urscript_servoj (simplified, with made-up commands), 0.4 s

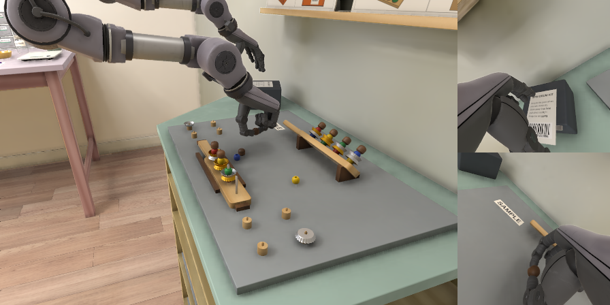R joints -1 12 81 16 -44 -6, 466 -358 47, 0 -1 -100, 100 4 0, 5, tips 15 30 108, 22 57 110, 5 44 66, -12 41 58, -27 38 53. L joints 31 -18 51 156 48 -165, 622 -25 130, 0 0 -100, -100 0 0, 96, tips 15 12 123, 26 -105 124, 5 -106 125, -16 -106 122, -40 -102 103. Torso joints 649. Base. Camera 97 -961 351, 39 81 -45, 90 -44 -2
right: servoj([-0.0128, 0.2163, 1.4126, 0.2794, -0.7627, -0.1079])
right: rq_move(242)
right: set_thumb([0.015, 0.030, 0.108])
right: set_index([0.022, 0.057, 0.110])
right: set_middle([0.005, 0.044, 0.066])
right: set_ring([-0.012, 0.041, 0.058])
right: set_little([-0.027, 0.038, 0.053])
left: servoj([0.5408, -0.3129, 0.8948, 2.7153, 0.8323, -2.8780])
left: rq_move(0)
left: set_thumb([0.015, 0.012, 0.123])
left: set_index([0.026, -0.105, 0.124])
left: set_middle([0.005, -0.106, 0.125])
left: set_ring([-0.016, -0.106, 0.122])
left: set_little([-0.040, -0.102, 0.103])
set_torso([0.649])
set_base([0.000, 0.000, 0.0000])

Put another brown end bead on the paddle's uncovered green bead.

right: servoj([-0.2589, 0.4634, 1.6266, 0.4694, -0.7199, -0.0247])
right: rq_move(255)
right: set_thumb([0.017, 0.034, 0.107])
right: set_index([0.022, 0.053, 0.108])
right: set_middle([0.005, 0.045, 0.065])
right: set_ring([-0.012, 0.042, 0.057])
left: servoj([0.5402, -0.3136, 0.8954, 2.7135, 0.8317, -2.8772])
set_base([0.000, 0.000, 0.0001])
